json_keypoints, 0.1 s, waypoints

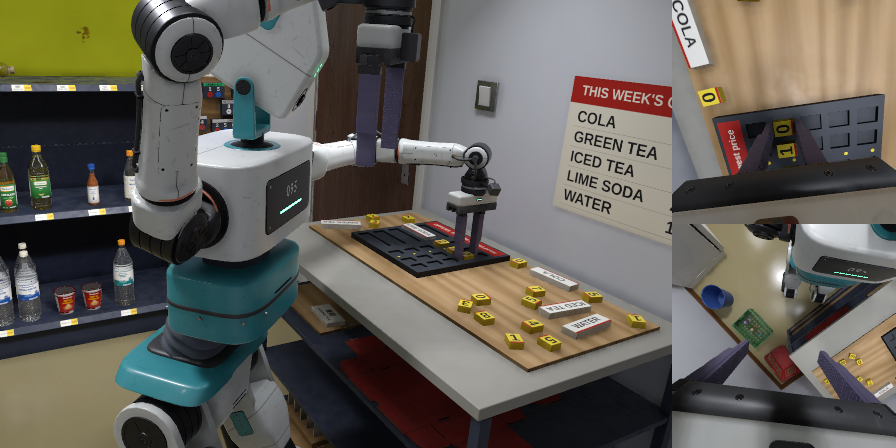R 340 -153 424, 0 0 -100, 0 100 0, 128. L 432 539 39, 0 0 -100, -68 -74 0, 40. Base. Camera 536 -972 584, -28 91 -31, 95 31 5
{"right": {"points": [339.9, -153.3, 543.9, 340.0, -227.2, 423.9, 339.8, -79.2, 424.0]}, "left": {"points": [431.2, 539.6, 158.5, 411.6, 517.4, 38.5, 451.9, 561.4, 38.6]}, "base": [0.0, 0.0, 0.000]}

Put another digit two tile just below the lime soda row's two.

{"right": {"points": [340.0, -153.1, 543.5, 340.1, -227.0, 423.4, 339.9, -79.0, 423.5]}, "left": {"points": [431.2, 539.6, 166.5, 411.5, 517.3, 46.4, 451.9, 561.4, 46.5]}, "base": [0.2, -0.1, -0.001]}
